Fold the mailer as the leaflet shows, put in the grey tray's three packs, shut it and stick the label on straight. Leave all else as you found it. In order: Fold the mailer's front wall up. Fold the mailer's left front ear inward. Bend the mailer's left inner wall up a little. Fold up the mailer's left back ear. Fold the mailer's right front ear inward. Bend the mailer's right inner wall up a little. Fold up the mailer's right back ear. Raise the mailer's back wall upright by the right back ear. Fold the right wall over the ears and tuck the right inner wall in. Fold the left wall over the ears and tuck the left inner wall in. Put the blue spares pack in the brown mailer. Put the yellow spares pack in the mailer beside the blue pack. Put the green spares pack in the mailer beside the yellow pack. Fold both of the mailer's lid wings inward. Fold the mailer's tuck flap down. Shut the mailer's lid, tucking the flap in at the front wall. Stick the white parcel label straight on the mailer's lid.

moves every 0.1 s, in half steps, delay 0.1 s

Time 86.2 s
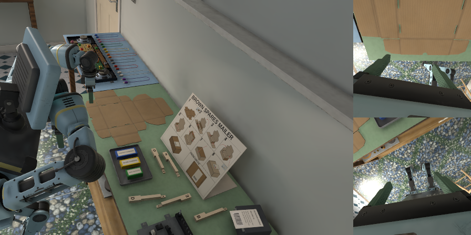C537 R415700460500600500524500403110e454667398 L415725571500600501525501403110e339679581

hold
R500494500e503512510 L500494500e498488499
R498478499e507522522 L500478500e496466494
R498462499e506520530 L500462500e495448492
R500456500501500498500e502508529 L500454500e497442492
R499460502e500500522 L500458500e497442492
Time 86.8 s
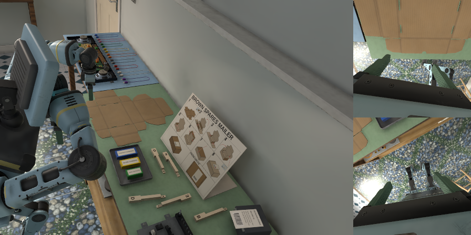C537 R415694460500600500524500403110e455670402 L415719571500600501525501403110e339673580

R502472501500500500500e501500515 L500474500e498450495
R502488501499500502500e501504509 Le499472497
hold
L500502500
hold
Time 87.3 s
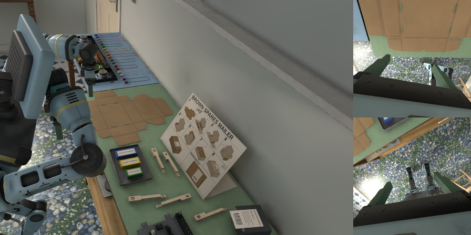C537 R415690460500600500524500403110e455670405 L415715571500600501525501403110e339663578

hold
hold
B500502501
B500506502
B500510504
B500514505
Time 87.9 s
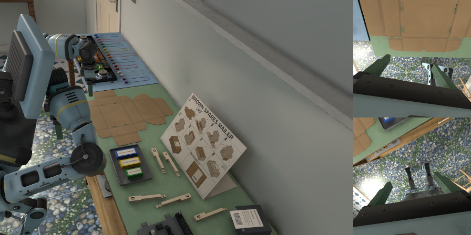C537 R415689461500600500524500403110e454670407 L415715572500600501525501403110e338663579

B500517507
B500521508
B500524510
B500527511
B500530512
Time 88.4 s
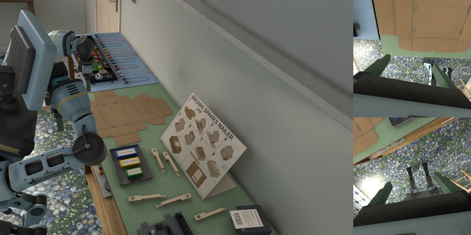C537 R411689473500600500527500404110e453670419 L409715583500600501528501404110e332663589

B501532512
B501534513
B500536514
B500537515
B500538515
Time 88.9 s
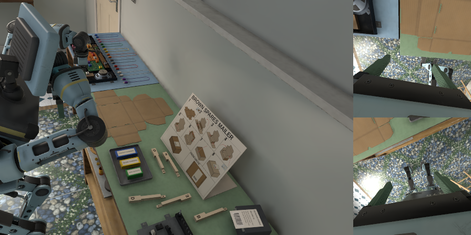C537 R405689493500600500531500405110e449670441 L397715603500600501532501405110e320663605

B500539515
B500539515
B500539515
B500538515
B500537515
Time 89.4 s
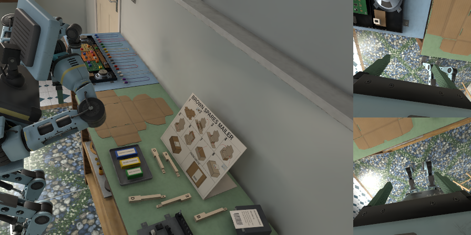C537 R396689517500600500537500407110e443670467 L382715626500600501538501407110e305663623

B500536514
B500534513
B500531512
B500529512
B500527510
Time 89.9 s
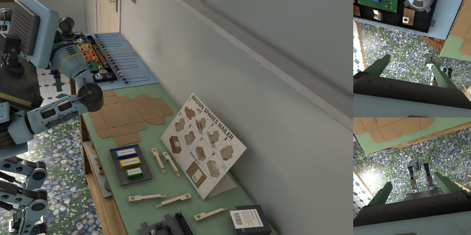C537 R387689538500600500541500409110e436670491 L367715646500600501542501409110e290663639

B500524509
B500520508
B500516507
B500512505
B500509503
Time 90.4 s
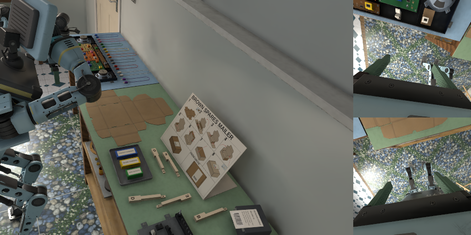C537 R380689551500600500544500410110e431670505 L357715658500600500545501411110e281663649

B500505502
hold
hold
hold
hold
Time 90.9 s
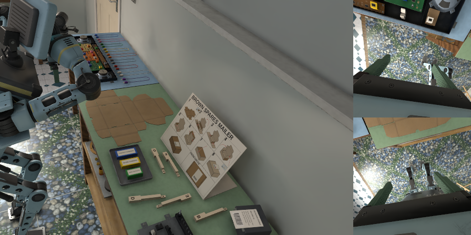C537 R379689553500600500545500411110e430670508 L355715661500600501546501411110e279663651

hold
hold
R499502497499500504500
R497508497498502512500e509504487
R493514495495506519500e516504476
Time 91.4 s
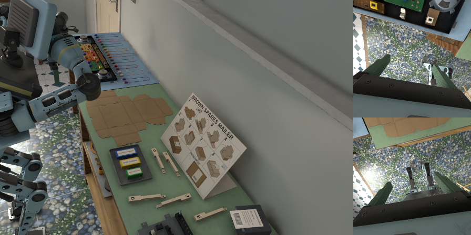C537 R379689553499600500545500411110e430670508 L355715661500600501546501411110e279663651

R492518493493508529500e522508466
R488520491491512539500e527516457
R487518491492516548500e531522448
R486514492492522555500e530526443
R487506499492528559500e531522430
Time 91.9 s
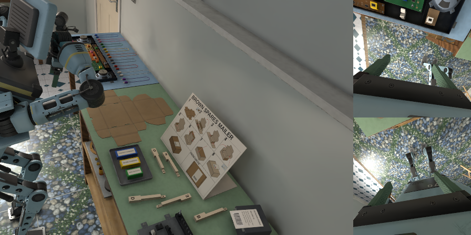C537 R376694551469595495535507407110e437674499 L355715661500600501546501411110e279663651

R493498508493536564500e530522428
R504490517494542566500e526528420
R520484525494548566500e522534421
R536480533495554564500e516528418
R553480540494556560500e511524421
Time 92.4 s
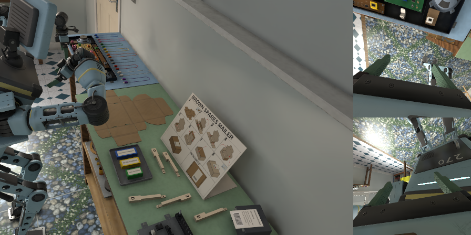C537 R377693554422562510495511401110e444681479 L355715661500600501546501411110e279663651

R566484540496556556500e506528427
R576492538496554550500e502524432
R580498531495550541500e500520440
R577504523494544532500e497514445
R564508516494536526500e497514458
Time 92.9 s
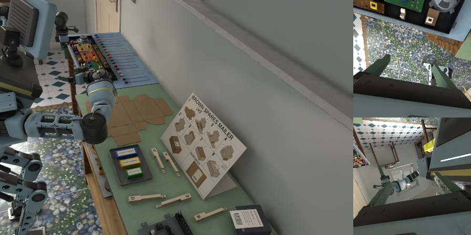C537 R395690564417522551446492416110e446687460 L355715661500600501546501411110e279663651

R546506509495526518500e496506471
R526506506498514510500
hold
hold
R500498500
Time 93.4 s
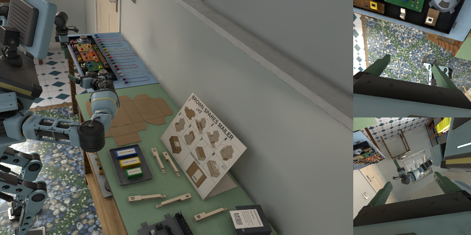C537 R405691566426512567433480429110e445689453 L355715661500600501546501411110e279663651

hold
hold
hold
R501498503499502502500
R507492509499506504500
R521484523498512510500
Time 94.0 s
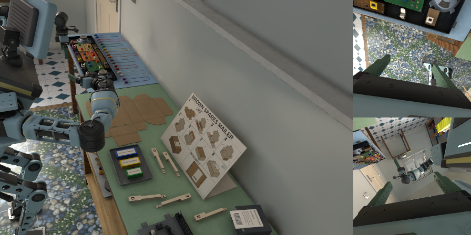C537 R406691567427512567432480430110e445689453 L355715661500600501546501411110e279663651

R539474538499522519500e502496507
R555466551497532529500e501488513
R573460560495538535500e501490513
R593458564494546538500e502494518
R612462565494552545500e502494518
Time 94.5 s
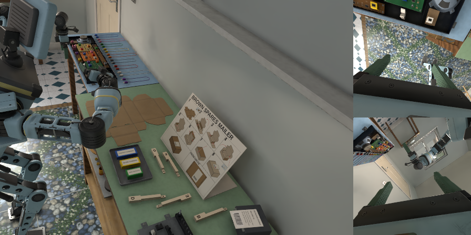C537 R420682579446499584423461450110e445687456 L355715661500600501546501411110e279663651

R626468561491554550500e501490520
R636480552491556552500e500486522
R639492540488558553500e500488522
R637504527486558553500
R629516515487556551500
